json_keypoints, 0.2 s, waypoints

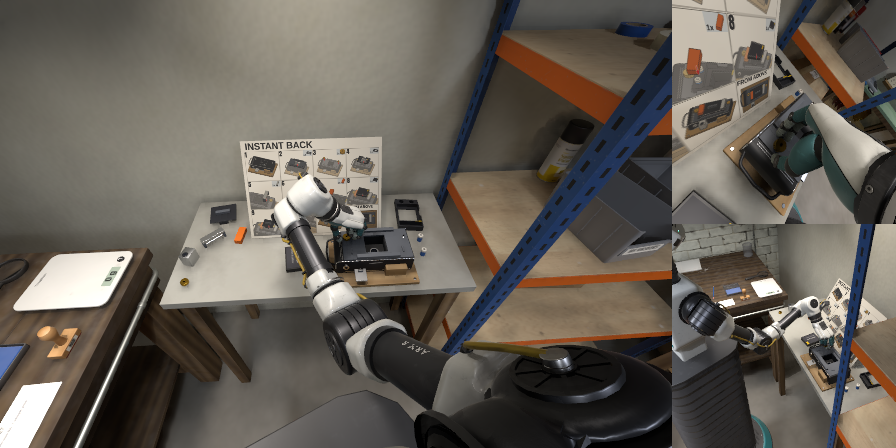R 529 -295 941, 0 1 -100, -6 -100 -1, 28, tips 15 25 125, 24 68 126, 6 68 125, -10 41 61, -22 40 55. Base. Head -26 46. Camera 67 -38 1537, 63 -30 -72, -44 -90 0
{"arm": {"points": [529.5, -296.3, 1060.5, 530.8, -271.6, 940.7, 527.8, -319.4, 940.4], "thumb": [15.0, 25.0, 124.7], "index": [23.9, 67.7, 125.7], "middle": [5.6, 68.0, 125.0], "ring": [-9.8, 40.6, 61.4], "little": [-21.7, 40.1, 55.1]}, "base": [0.0, 0.0, 0.000], "head": [-0.450, 0.798]}

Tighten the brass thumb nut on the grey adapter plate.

{"arm": {"points": [528.9, -296.0, 1059.8, 519.0, -274.1, 939.9, 538.4, -317.4, 939.8], "thumb": [14.7, 25.5, 124.7], "index": [23.4, 67.3, 125.7], "middle": [5.6, 68.2, 125.0], "ring": [-9.8, 40.6, 63.2], "little": [-21.6, 39.9, 56.7]}, "base": [0.2, 0.1, 0.000]}
